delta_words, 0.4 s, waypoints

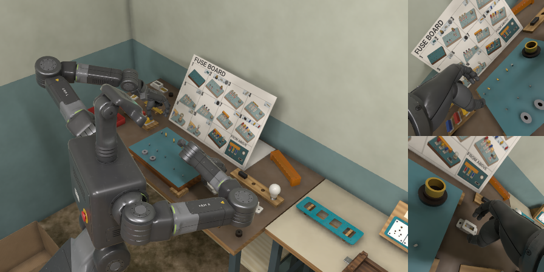R 43 1222 1277, 0 100 0, 83 0 56, 46, tips 15 16 125, 24 77 125, 6 77 125, -10 40 67, -21 39 60. L -187 1100 1543, 1 100 -1, -89 0 -46, 48, tips 15 -15 125, 24 -78 125, 6 -78 125, -10 -40 66, -21 -39 60. Base. Camera 1272, 1 62 79, 100 -1 0

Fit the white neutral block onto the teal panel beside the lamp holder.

R down 30 cw 1 close 9t500505500i500495500m500495500r500500500l500500500 L right 0 open 1t499500500m500500500r500500500l500500500 B500500500
